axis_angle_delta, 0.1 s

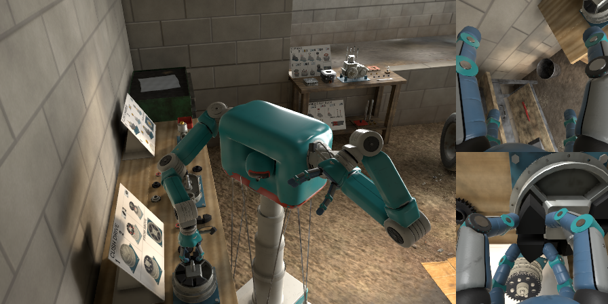R 455 -4 132, -1 1 -100, 99 16 -1, 40, tips 0 -27 123, 27 0 123, 0 27 122, -29 0 123. L 319 377 539, 73 -31 -61, -47 -87 -13, 126, tips 0 73 123, 73 0 123, 0 -73 123, -73 0 123. Base. Camera 991 792 1161, -58 -62 -52, -72 70 -3

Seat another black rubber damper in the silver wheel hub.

right position: -0.1 0.0 -0.9; gripper: 2.6; thumb: 0.0 0.8 -0.2; index: -1.1 0.1 -0.3; middle: -0.3 -1.1 -0.4; ring: 1.3 0.1 -0.4
left ring: 0.0 0.0 0.0
base: 0.0 0.0 0.0
